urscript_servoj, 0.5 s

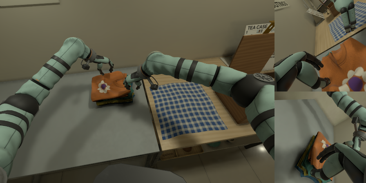R joints 82 24 -75 76 104 -54 -18, 508 93 133, 17 1 -99, -4 100 0, 28, tips 13 19 105, 18 60 105, 4 60 105. L joints 49 46 -24 77 97 -85 -3, 592 253 143, -1 1 -100, -67 74 1, 32, tips 13 -18 104, 18 -62 105, 4 -64 105. Torso joints 275. Base. Head 8 46. Camera 122 12 597, 62 10 -78, 14 -99 -1
servoj([1.4244, 0.4265, -1.3038, 1.3284, 1.8230, -0.9488, -0.3146]) # right
rq_move(166) # right
set_thumb([0.013, 0.019, 0.105]) # right
set_index([0.018, 0.060, 0.105]) # right
set_middle([0.004, 0.060, 0.105]) # right
servoj([0.8583, 0.7976, -0.4167, 1.3455, 1.6968, -1.4854, -0.0447]) # left
rq_move(153) # left
set_thumb([0.013, -0.018, 0.104]) # left
set_index([0.018, -0.062, 0.105]) # left
set_middle([0.004, -0.064, 0.105]) # left
set_torso([0.275])
set_base([0.000, 0.000, 0.0000])
set_head([0.1392, 0.8033])

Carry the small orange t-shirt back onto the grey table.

servoj([1.4241, 0.4264, -1.3034, 1.3280, 1.8235, -0.9488, -0.3156]) # right
set_thumb([0.013, 0.020, 0.104]) # right
set_index([0.018, 0.059, 0.105]) # right
set_middle([0.004, 0.060, 0.106]) # right
servoj([0.8647, 0.7928, -0.4187, 1.3392, 1.6912, -1.4828, -0.0451]) # left
rq_move(145) # left
set_thumb([0.013, -0.016, 0.104]) # left
set_index([0.018, -0.063, 0.105]) # left
set_middle([0.004, -0.063, 0.105]) # left
set_base([0.000, 0.000, -0.0001])
set_head([0.1377, 0.8033])
